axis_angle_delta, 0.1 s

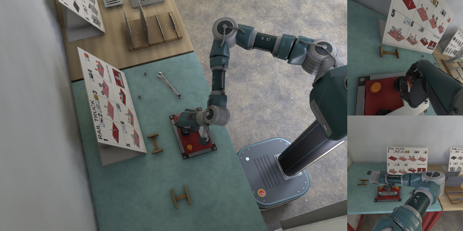R 542 -160 51, 2 0 -100, 79 -61 2, 2, tips 15 35 106, 18 59 109, 7 45 63, -10 42 56, -22 42 51. Base. Camera 730 291 1245, -12 -40 -91, -96 29 0

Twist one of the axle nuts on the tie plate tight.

position: -0.1 -0.1 0.2; rotation: 0.41 0.50 -0.77 0.2; gripper: 0.3; thumb: 0.0 -0.2 0.0; index: 0.0 0.2 0.0; middle: 0.0 0.0 0.0; ring: 0.0 -0.1 0.0; little: 0.1 -0.1 0.1
base: 0.0 0.0 0.0
